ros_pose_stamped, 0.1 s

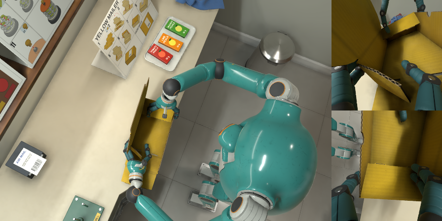R 448 -64 889, 1 19 -98, 96 28 7, 108, tips 0 -63 146, 12 62 147, -12 62 146. L 496 98 853, 32 -93 -20, -86 -19 -48, 70, tips 0 42 145, 12 -49 146, -12 -42 146. Base. Camera 362 452 2390, 5 -34 -94, -92 -37 9
right_pose: {position: {x: 0.4482, y: -0.0643, z: 0.8892}, orientation: {x: -0.593, y: -0.800, z: -0.079, w: 0.052}}
right_gripper: {position: 0.1082}
right_thumb: {thumb_x: 0.0000, thumb_y: -0.0632, thumb_z: 0.1457}
right_index: {index_x: 0.0115, index_y: 0.0621, index_z: 0.1468}
right_middle: {middle_x: -0.0115, middle_y: 0.0621, middle_z: 0.1464}
left_pose: {position: {x: 0.4962, y: 0.0984, z: 0.8532}, orientation: {x: 0.497, y: -0.595, z: 0.590, w: 0.224}}
left_gripper: {position: 0.0705}
left_thumb: {thumb_x: 0.0000, thumb_y: 0.0421, thumb_z: 0.1453}
left_index: {index_x: 0.0115, index_y: -0.0494, index_z: 0.1462}
left_middle: {middle_x: -0.0115, middle_y: -0.0415, middle_z: 0.1465}
base: {forward: 0.0000, left: 0.0000, turn_left: 0.000}

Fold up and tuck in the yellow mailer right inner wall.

right_pose: {position: {x: 0.4503, y: -0.0680, z: 0.8773}, orientation: {x: -0.613, y: -0.789, z: 0.000, w: 0.044}}
right_gripper: {position: 0.0935}
right_thumb: {thumb_x: 0.0000, thumb_y: -0.0598, thumb_z: 0.1465}
right_index: {index_x: 0.0115, index_y: 0.0623, index_z: 0.1468}
right_middle: {middle_x: -0.0115, middle_y: 0.0609, middle_z: 0.1471}
left_pose: {position: {x: 0.4988, y: 0.0992, z: 0.8389}, orientation: {x: 0.489, y: -0.608, z: 0.592, w: 0.200}}
left_gripper: {position: 0.0700}
left_thumb: {thumb_x: 0.0000, thumb_y: 0.0448, thumb_z: 0.1453}
left_index: {index_x: 0.0115, index_y: -0.0414, index_z: 0.1464}
left_middle: {middle_x: -0.0115, middle_y: -0.0409, middle_z: 0.1464}
base: {forward: 0.0000, left: 0.0001, turn_left: 0.000}
